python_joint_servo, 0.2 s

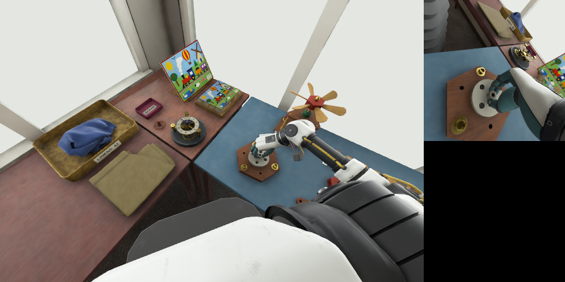R joints -16 54 107 83 -62 -60, 328 -355 64, 2 0 -100, 43 90 1, 14, tips 14 30 125, 23 60 125, 7 59 125, -10 43 56, -22 42 51. Torso joints 442. Base. Camera 57 -29 732, 52 -18 -83, -32 -95 0
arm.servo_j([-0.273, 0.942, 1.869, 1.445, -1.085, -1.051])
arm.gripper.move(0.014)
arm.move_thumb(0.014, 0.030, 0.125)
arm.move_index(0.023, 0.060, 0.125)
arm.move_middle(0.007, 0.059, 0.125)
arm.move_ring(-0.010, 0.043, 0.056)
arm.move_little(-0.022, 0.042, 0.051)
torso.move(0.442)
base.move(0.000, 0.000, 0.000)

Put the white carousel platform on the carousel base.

arm.servo_j([-0.269, 0.931, 1.861, 1.437, -1.091, -1.057])
arm.gripper.move(0.000)
arm.move_thumb(0.015, 0.038, 0.123)
arm.move_index(0.023, 0.057, 0.124)
arm.move_middle(0.006, 0.054, 0.123)
arm.move_little(-0.022, 0.042, 0.052)
